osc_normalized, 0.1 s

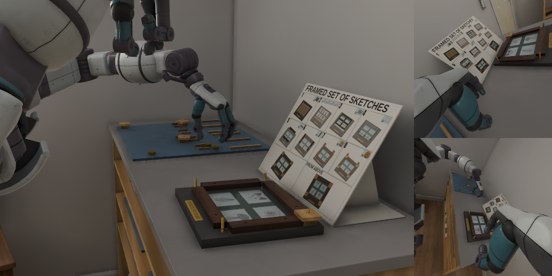R 342 -444 384, 0 0 -100, 71 71 0, 16, tips 24 32 133, 26 84 135, 8 55 93. L 708 141 100, 0 0 -100, -65 76 0, 56, tips 22 -20 153, 30 -96 154, 5 -97 154. Base. Camera 167 -1109 427, 38 89 -24, 92 -39 0

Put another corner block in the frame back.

[0.000, 0.000, 0.000, 0.000, 0.000, 0.000, 0.72, 0.000, 0.000, 0.000, 0.000, 0.000, 0.000, 0.000, 0.000, 0.000, 0.002, 0.164, -0.001, -0.010, 0.005, 0.072, 0.05, 0.000, 0.000, 0.000, 0.000, 0.000, 0.000, 0.000, 0.000, 0.000, 0.000, 0.000, 0.000]
